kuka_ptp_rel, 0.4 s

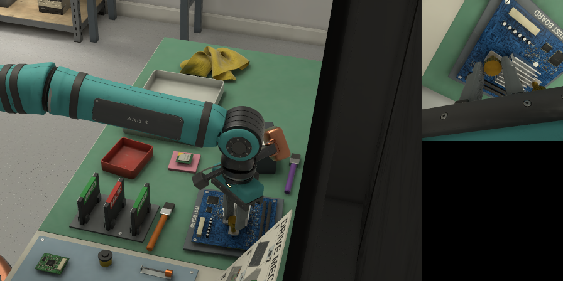R joints -9 21 78 0 82 -46, 854 123 65, -1 0 -100, -82 57 0, 27. Camera 1078 -896 1056, -21 77 -60, 96 29 3

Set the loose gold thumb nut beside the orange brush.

PTP_REL {A1 -0.01, A2 0.00, A3 0.03, A4 -0.03, A5 0.01, A6 -9.86}
GRIP(0.5)
